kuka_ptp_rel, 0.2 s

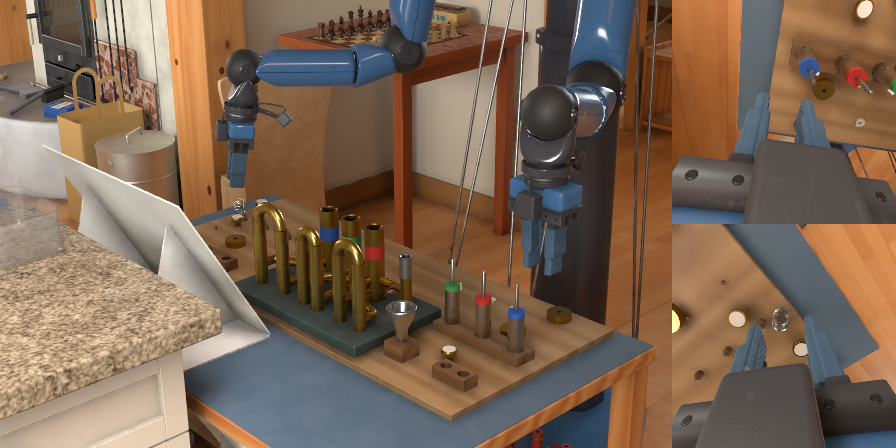R joints 27 4 91 0 -86 3, 447 -405 92, 12 -7 -99, -50 -87 0, 40. L joints 25 16 90 0 -106 -25, 490 408 174, 0 0 -100, 0 -100 0, 28. Torso joints 750. Base. Camera 1668 1336 829, -60 -71 -37, -75 66 -3

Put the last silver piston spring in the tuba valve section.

R: PTP_REL {A1 3.04, A2 -1.74, A3 1.50, A4 5.31, A5 2.33, A6 -26.09}
L: PTP_REL {A1 0.02, A2 0.03, A3 -0.07, A4 0.01, A5 0.03, A6 -0.02}
